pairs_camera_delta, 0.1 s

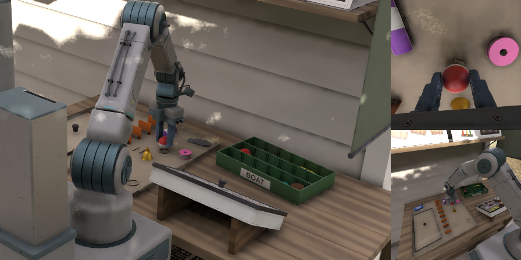R -95 32 1993, -7 91 41, 71 33 -62, 36. Base. Camera 895, 7 -91 -41

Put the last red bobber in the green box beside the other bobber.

position x=+14 y=-37 z=-20 rotation rx=+0.1 ry=+0.0 rz=+0.0 grip=-5 | base forward=+0 left=+0 turn_left=+0.0
